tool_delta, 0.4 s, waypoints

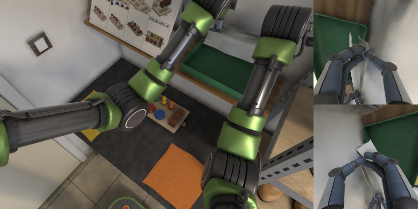R 376 411 480, 28 88 38, -61 47 -64, 0, tips 0 -12 143, 12 4 144, -12 2 145. L 225 411 590, 27 88 38, 42 -46 78, 0, tips 0 4 145, 12 -14 144, -12 -9 146. Base. Camera 991, 1 85 52, 100 -1 0

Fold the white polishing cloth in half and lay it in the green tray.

R500501503500500500500t500509496i500495497m500490495 L501499502500500500500t500485492i500506498m500513494
